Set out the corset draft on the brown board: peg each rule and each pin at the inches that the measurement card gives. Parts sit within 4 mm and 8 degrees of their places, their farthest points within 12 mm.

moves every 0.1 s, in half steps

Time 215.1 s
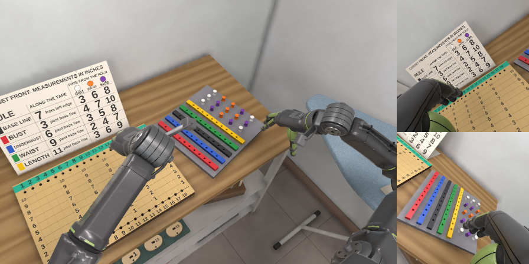C554 R574687383500600499438501578096t515488623i521606624m504606625r487607622l472604602e654671340 L474669352500600499562499421096t515512623i521394624m504394625r487393622l472396602e453642267

R499498497 L499498497
R499492497 L499494497
R499482497e500486500 L500482496e502484501
R499468497e501470498 L500466496e502470501
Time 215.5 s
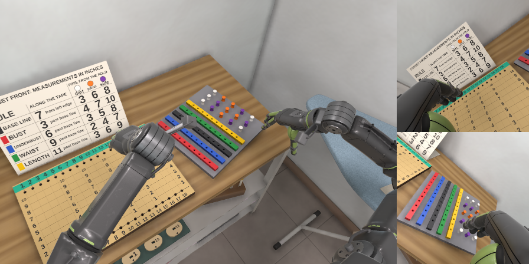C554 R574685383500600499438501578096t515488623i521606624m504606625r487607622l472604602e654669340 L474667352500600499562499421096t515512623i521394624m504394625r487393622l472396602e453641267

R499454497e499460502 L499454497e502460501
R499446497e496458503 L499450497e503456504
R499450497e499456502 L499450497e504454502
R499458497e500460500 L499458497e502460501
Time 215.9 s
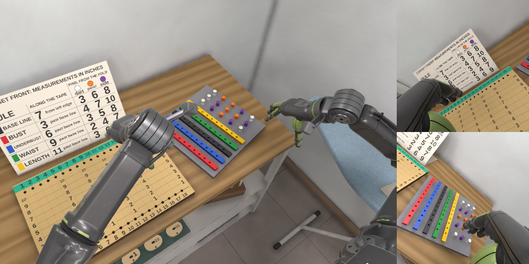C554 R574674383500600499438501578096t515488623i521606624m504606625r487607622l472604602e654660341 L473656352500600499562499421096t515512623i521394624m504394625r487393622l472396602e454631267

R500462496e500464500 L502464496e501466503
R499458497e500462500 L502460496e501462503
R499456497e500458500 L500458496e502458501
R499460497e500462500 L497460496e502462501
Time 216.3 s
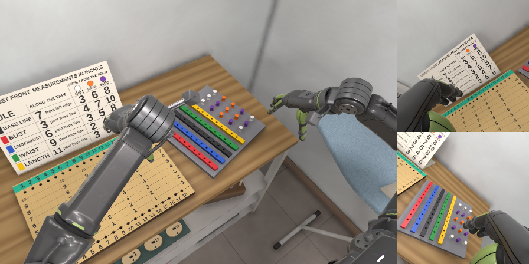C554 R574666383500600499438501578096t515488623i521606624m504606625r487607622l472604602e654651341 L474648352500600499562499421096t515512623i521394624m504394625r487393622l472396602e454623267

R500462496e500466500 L499462497e501466503
R500462496e500464500 L500460496e501464503
R499460497e500462500 L500462496e499462502
R499468497e502466496 L500470496e497466501
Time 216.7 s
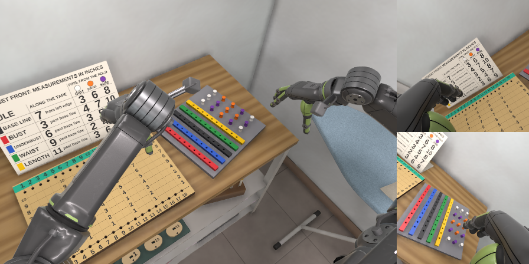C554 R574658383500600499438501578096t515488623i521606624m504606625r487607622l472604602e654643341 L474640352500600499562499421096t515512623i521394624m504394625r487393622l472396602e454615267

Re502480496 L499484497e499480502
R500496496
hold
hold
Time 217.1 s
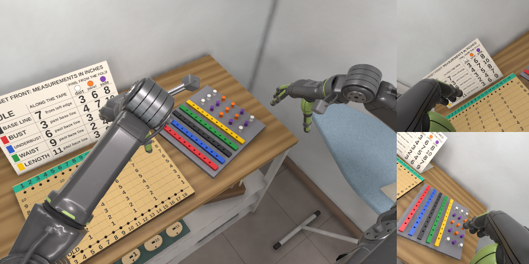C554 R574657383500600499438501578096t515488623i521606624m504606625r487607622l472604602e654641340 L473640352501600499562499421096t515512623i521394624m504394625r487393622l472396602e453612267

hold
hold
B502496502
B506488505
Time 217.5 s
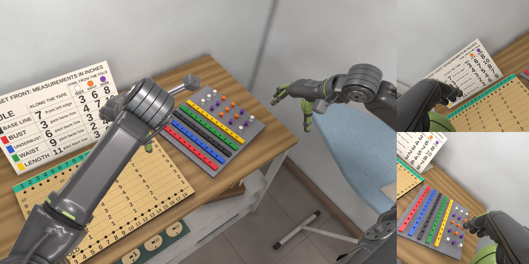C554 R574657383500600499437501578096t515488623i521606624m504606625r487607622l472604602e654641341 L473639352501600500562499422096t515512623i521394624m504394625r487393622l472396602e453612268

B512478510
B518468514
B523460518
B526453521
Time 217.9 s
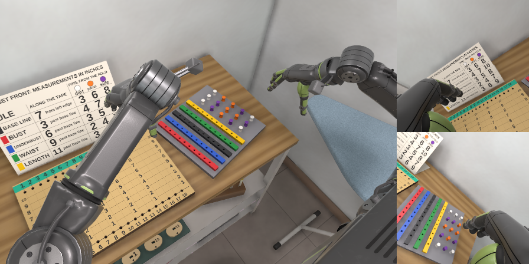C554 R574657400500600499434501575096t515488623i521606624m504606625r487607622l472604602e656641358 L475639364501600500566499424096t515512623i521394624m504394625r487393622l472396602e458612277

B528450522
B529448523
B529449523
B528451523
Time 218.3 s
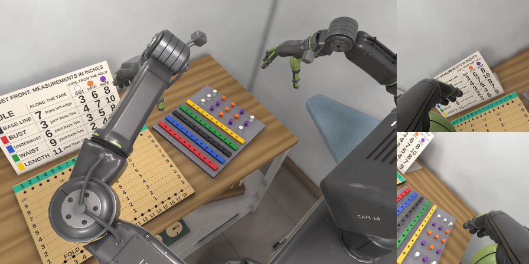C554 R573657425500600499429501570096t515488623i521606624m504606625r487607622l472604602e657641388 L477639383500600499571499429096t515512623i521394624m504394625r487393622l472396602e466612294

L499496493 B525455520
B521462517
B516470513
B511480509
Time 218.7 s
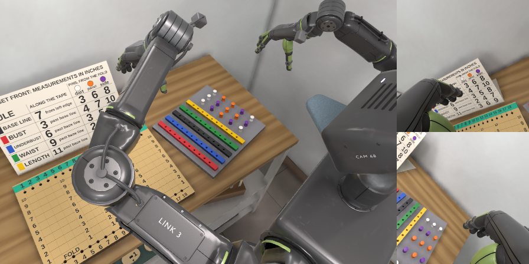C554 R571658442500600499425501567096t515488623i521606624m504606625r487607622l472604602e657640411 L477639395501600499574499433096t515512623i521394624m504394625r487393622l472396602e470612306

B505490505
hold
hold
hold
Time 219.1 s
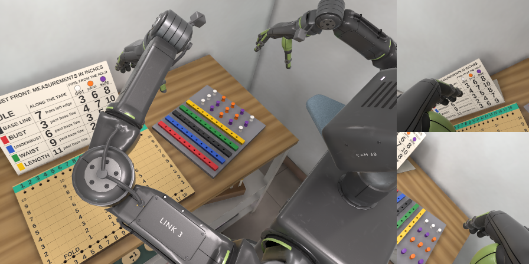C554 R570656442501600500425501566096t515488623i521606624m504606625r487607622l472604602e656640415 L476639394501600500574499433096t515512623i521394624m504394625r487393622l472396602e471612307

hold
hold
hold
hold
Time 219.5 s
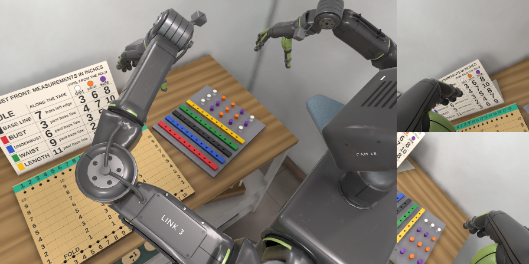C554 R570657443500600499425501566096t515488623i521606624m504606625r487607622l472604602e656641415 L477639396501600499574499433096t515512623i521394624m504394625r487393622l472396602e471612309

hold
hold
hold
Rm500497500
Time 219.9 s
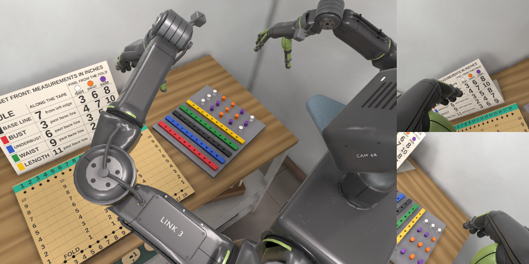C554 R570657443500600499425501566096t515488623i521606624m504606625r487607622l472604602e656641415 L476639395501600500574499433096t515512623i521394624m504394625r487393622l472396602e471612308

Ri498500500m500480498r500487501l500497502
Ri496500500m501453483r500460494l502476507
Ri495500500m502444459r502439468l506444494
Rm502460454r503448451l507439465 L500498496
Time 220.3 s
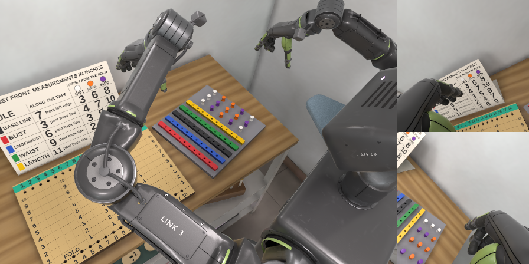C554 R570657443500600499425501566075t515488623i517605624m505551598r488553604l475562606e656641415 L477639395501600499574499433096t515512623i521394624m504394625r487393622l472396602e471612308

Ri498500500m501484466r502475452l505461454
Rr501495473l502489464
Rl500500488
R501498498t500502501i499498501l500501494
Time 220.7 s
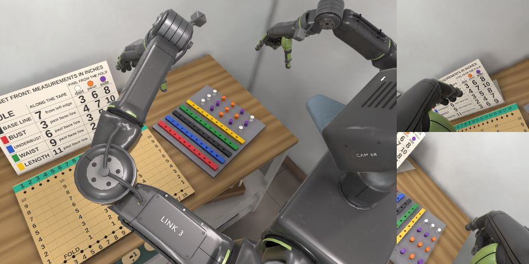C554 R570657443500600499425501566072t515488623i516605624m506544575r490540567l479538563e656641415 L477639395501600499574499433096t515512623i521394624m504394625r487393622l472396602e471612308

R493514505t500512501i499489501
R481534515i500488501
R471554528t500513501i500488500
R463570540i500489500
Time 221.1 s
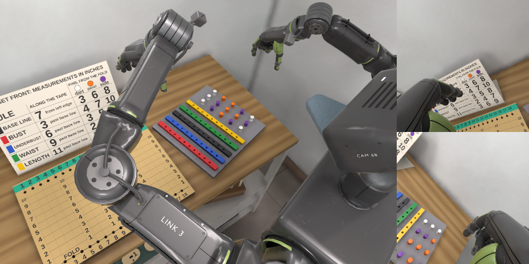C554 R565666448500600499425501566050t515502625i515591625m506544574r490540566l478539560e653646416 L477639395501600499574499433096t515512623i521394624m504394625r487393622l472396602e471612308

R457580544t500505498i500487500
R458580542502502501500t500509499i500487500
R458578542t500511500i500488500
R458578542t500512500i500488500
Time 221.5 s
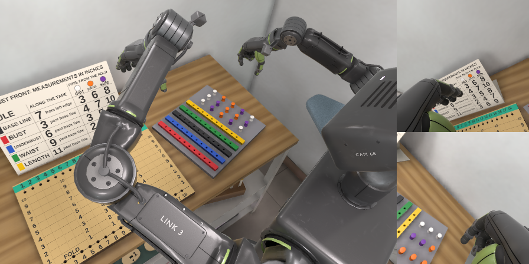C554 R556684458500600499425501567033t515512624i515576625m506544574r490540566l478539560e644658419 L477639395501600499574499433096t515512623i521394624m504394625r487393622l472396602e471612308

R458580542t500511500i500495500
R458580542t500509500i500495500
R459580544t500509500i500497500
R459578544t501504499i501490498m500500499r500500499
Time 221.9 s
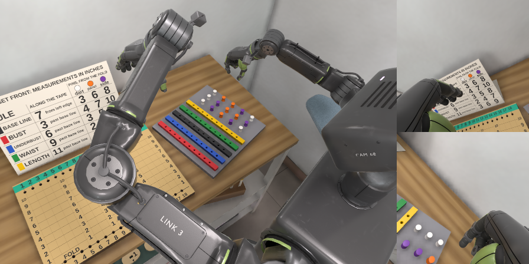C554 R546702468500600499425501567018t515523624i515569625m506544574r490540566l478539559e633669419 L477639395501600499574499433096t515512623i521394624m504394625r487393622l472396602e471612308

R459578543t500499500i500499500m501500500
R459580543502502501500t500507499i500493499
R460580541t501522494i502481494m500500498r500500498l501501498
R464582538t500501500i499500500m500500501r500500501l501500500
